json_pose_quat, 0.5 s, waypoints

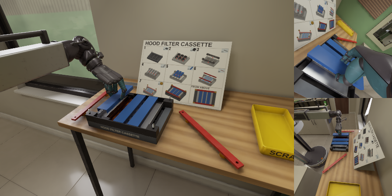R 737 -300 106, -1 -6 -100, -29 -96 6, 39, tips 15 19 122, 24 73 123, 6 73 123, -8 29 66, -17 31 57. Base. Camera 171 -512 425, 85 13 -50, 12 -99 -6
{"arm": {"position": [0.737, -0.300, 0.106], "rotation": [0.030, 0.989, -0.145, 0.001], "gripper": 0.039, "thumb": [0.015, 0.019, 0.122], "index": [0.024, 0.073, 0.123], "middle": [0.006, 0.073, 0.123], "ring": [-0.008, 0.029, 0.066], "little": [-0.017, 0.031, 0.057]}, "base": [0.000, 0.000, 0.000]}

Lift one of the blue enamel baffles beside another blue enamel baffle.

{"arm": {"position": [0.722, -0.356, 0.116], "rotation": [0.030, 0.989, -0.145, 0.005], "gripper": 0.025, "thumb": [0.016, 0.033, 0.118], "index": [0.023, 0.063, 0.121], "middle": [0.006, 0.068, 0.121], "ring": [-0.008, 0.029, 0.063], "little": [-0.016, 0.031, 0.057]}}
